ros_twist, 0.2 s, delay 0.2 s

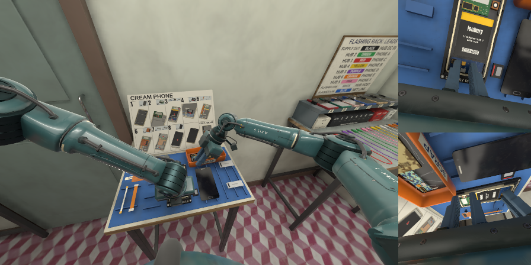R 496 -81 64, -1 53 -85, -100 -2 0, 19. L 388 15 24, 36 1 -93, 3 -100 0, 16. Base. Camera 116 -16 481, 80 -14 -58, -18 -98 0

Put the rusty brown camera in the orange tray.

right_twist: {linear: {x: 0.000, y: 0.000, z: 0.000}, angular: {x: 0.00, y: 0.00, z: 0.00}}
right_gripper: {position: 0.019}
left_twist: {linear: {x: -0.001, y: 0.000, z: 0.038}, angular: {x: 0.00, y: 0.00, z: 0.00}}
left_gripper: {position: 0.016}
cmd_vel: {linear: {x: 0.000, y: 0.000}, angular: {z: 0.00}}
